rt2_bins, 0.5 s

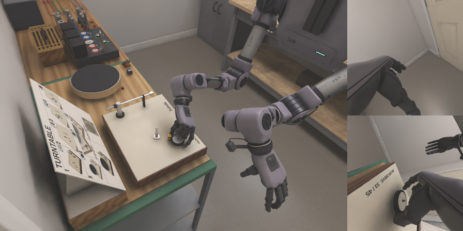R 600 -128 955, 57 6 -82, 2 100 9, 46, tips 15 4 124, 24 87 126, 5 43 69, -12 42 60, -27 39 55. L 592 221 1058, 1 0 -100, -15 -99 0, 96, tips 15 12 123, 26 -105 124, 5 -106 125, -16 -106 122, -40 -102 103. Base. Camera 1001 295 1697, -45 -52 -72, -78 63 4

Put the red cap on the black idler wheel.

0 124 127 137 128 128 128 132 128 128 128 128 128 128 128 129 130 128 127 131 128 127 132 128 128 128 128 128 128 0 128 128 128 128 128 128 128 128 128 128 128 128 128 128 128 128 128 128
